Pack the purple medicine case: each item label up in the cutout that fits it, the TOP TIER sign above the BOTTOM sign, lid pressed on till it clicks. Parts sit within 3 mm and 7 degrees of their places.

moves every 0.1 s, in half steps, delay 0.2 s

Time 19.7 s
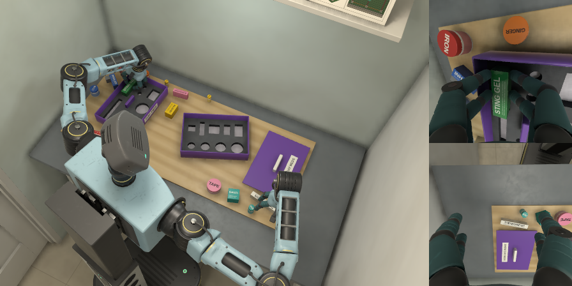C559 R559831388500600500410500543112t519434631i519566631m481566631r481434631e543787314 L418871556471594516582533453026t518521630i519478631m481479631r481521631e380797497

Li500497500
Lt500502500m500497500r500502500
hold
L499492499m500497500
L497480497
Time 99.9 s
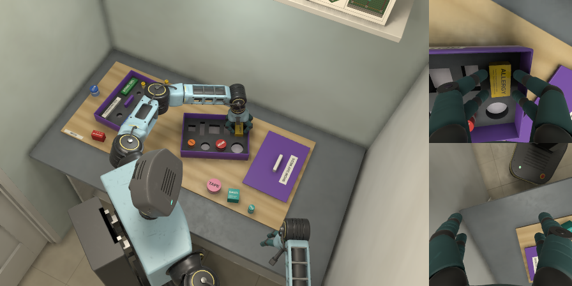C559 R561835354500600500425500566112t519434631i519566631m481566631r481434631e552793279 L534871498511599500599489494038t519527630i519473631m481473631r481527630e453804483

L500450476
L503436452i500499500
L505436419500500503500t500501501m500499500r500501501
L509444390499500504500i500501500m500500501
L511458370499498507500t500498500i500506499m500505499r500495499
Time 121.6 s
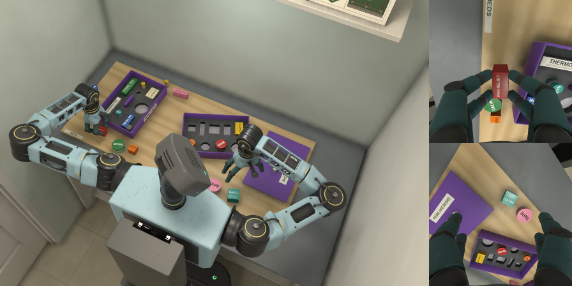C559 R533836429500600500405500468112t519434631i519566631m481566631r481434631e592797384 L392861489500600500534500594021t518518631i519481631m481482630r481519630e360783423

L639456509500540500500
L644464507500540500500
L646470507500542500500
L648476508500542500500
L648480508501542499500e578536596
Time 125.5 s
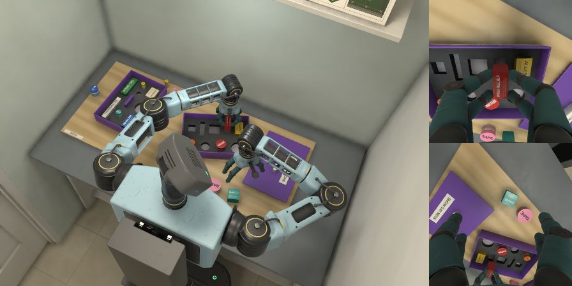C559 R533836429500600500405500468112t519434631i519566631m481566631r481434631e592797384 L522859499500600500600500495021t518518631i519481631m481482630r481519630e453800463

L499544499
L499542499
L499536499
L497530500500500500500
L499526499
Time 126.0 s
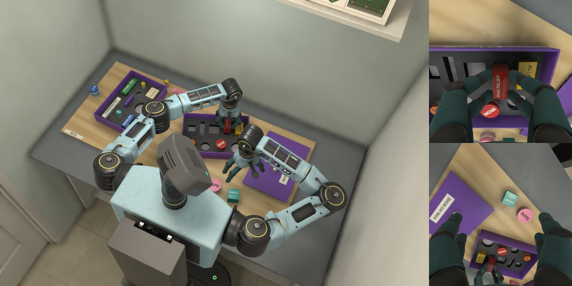C559 R533836429500600500405500468112t519434631i519566631m481566631r481434631e592797384 L522865499500600500600500495021t518518631i519481631m481482630r481519630e455803462

L497524497
L497520497
hold
L497506497
hold
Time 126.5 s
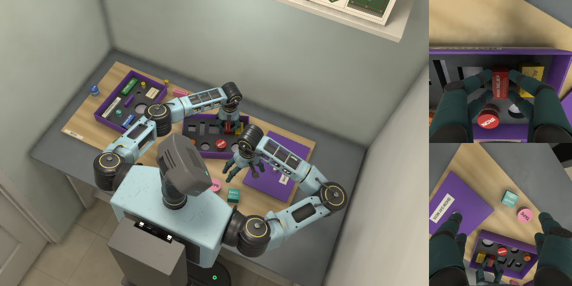C559 R533836429500600500405500468112t519434631i519566631m481566631r481434631e592797384 L522871499500600500600500495021t518518631i519481631m481482630r481519630e456805460

hold
hold
Lt500495499i500511496m500507498r500492498
Lt500498499i500504498m500503499r500497499
Lt500501500i500499500m500499500r500501500
Lt500503500i500497500m500497500r500503500
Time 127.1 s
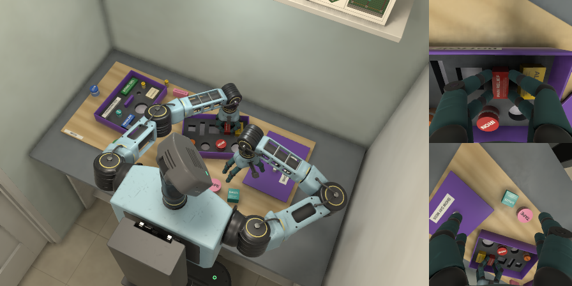C559 R533836429500600500405500468112t519434631i519566631m481566631r481434631e592797384 L522872499500600500600500495021t518518631i519481631m481482630r481519630e456805460

Lt500504500i500496500m500496500r500504500
hold
Li500497500
Lt500502500i500498500m500498500
L497496497
L497484497
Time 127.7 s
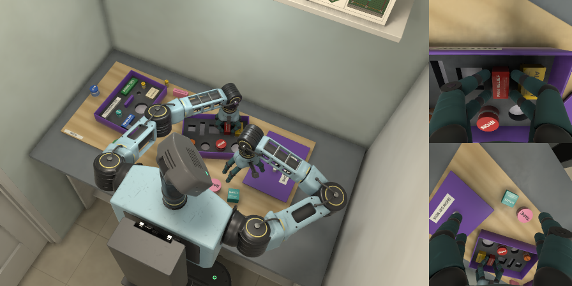C559 R533836429500600500405500468112t519434631i519566631m481566631r481434631e592797384 L522872499500600500600500495031t518523631i519476631m481477631r481524631e456805460

L494470498r500501500
L474456493500492500500
L448450483500482500500
L412452473500470500500
L385460464500460500500t500505500i500495500m500495500r500505500
L366468458499452501500
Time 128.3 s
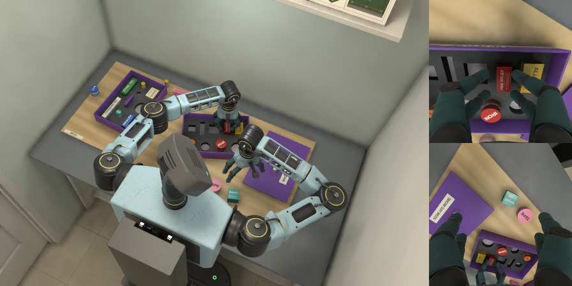C559 R533836429500600500405500468112t519434631i519566631m481566631r481434631e592797384 L519867498500600500600500499033t518525631i519476631m481476631r481524631e451804463

L357476456499448501500i500496500
L354484453497448500500t500501500
L354488453497448500500
L354494453496448502500
L354496453497446503500
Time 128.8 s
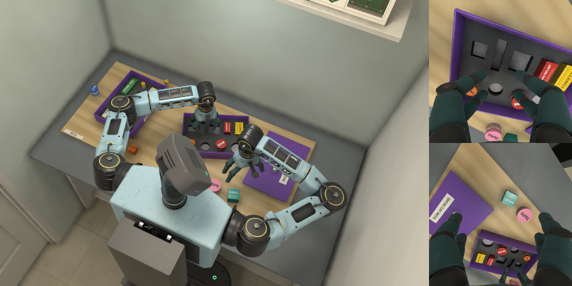C559 R533836429500600500405500468112t519434631i519566631m481566631r481434631e592797383 L495860492500600501596499528042t518529631i519471631m481471631r481529631e422804468

L354500453497446503500
L354502453499446501500
L354506453499448501500
L356510455499448501500
L356514455497448503500
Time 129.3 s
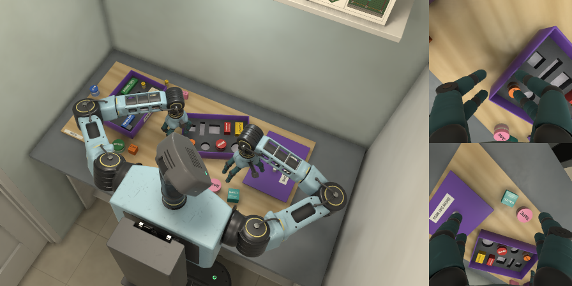C559 R533836429500600500405500468112t519434631i519566631m481566631r481434631e592797383 L470860484500600501582499557042t518529631i519471631m481471631r481529631e394802461

L359520454496448502500
L366528455497450500500
L380536460499454501500
L410540471499466501500
L445540481
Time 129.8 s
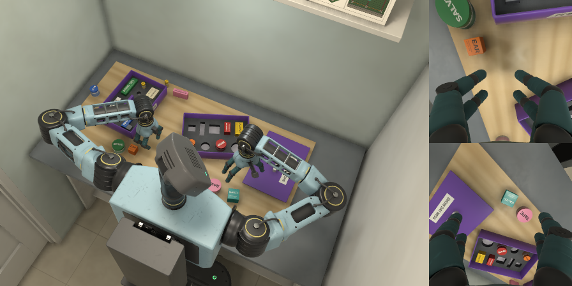C559 R533836429500600500405500468112t519434631i519566631m481566631r481434631e592797384 L440863475500600500555500583042t518529631i519471631m481471631r481529631e371795444

L472530489499490501500
hold
hold
hold
hold
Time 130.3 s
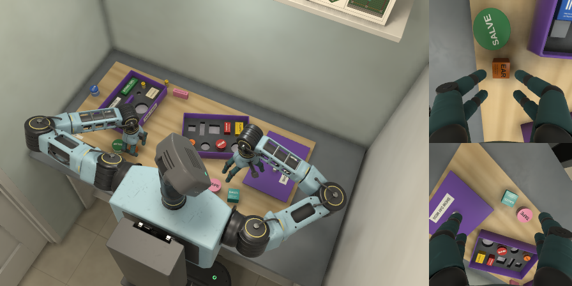C559 R533836429500600500405500468112t519434631i519566631m481566631r481434631e592797384 L428870471500600499542501591042t518529631i519471631m481471631r481529631e365791436

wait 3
L504498498
hold
L504498498
hold
hold
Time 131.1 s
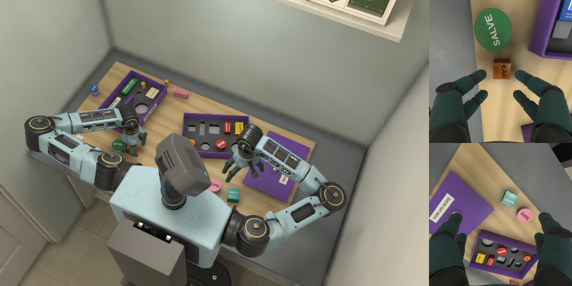C559 R533836429500600500405500468112t519434631i519566631m481566631r481434631e592797384 L428870471499600499542501591042t518529631i519471631m481471631r481529631e365791436

hold
L501506499501502499500
L503514497
L503522497
L503524497
L500522497
L500516497
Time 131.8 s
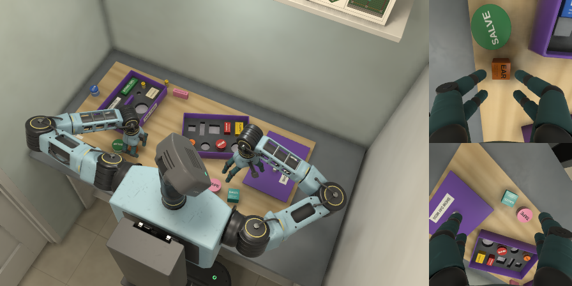C559 R533836429500600500405500468112t519434631i519566631m481566631r481434631e592797384 L429872471500600500542500591042t518529631i519471631m481471631r481529631e366791436

L500510497
hold
hold
Lt500495500i500505500m500505500r500495500
Lm500509500r500490500
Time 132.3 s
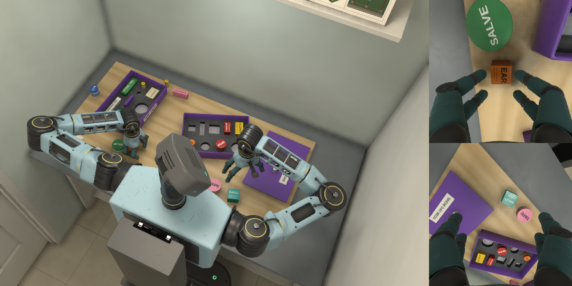C559 R533836429500600500405500468112t519434631i519566631m481566631r481434631e592797384 L429875471500600500542500591042t518529631i519471631m481471631r481529631e366792437

Lt500495500i500505500m500504500r500496500
Lt500495500i500505500m500504500r500496500
Lt500495500i500505500m500503500r500497500
Lt500497499i500505499m500505499r500495499
Lt500495498i500510497m500510497r500490497
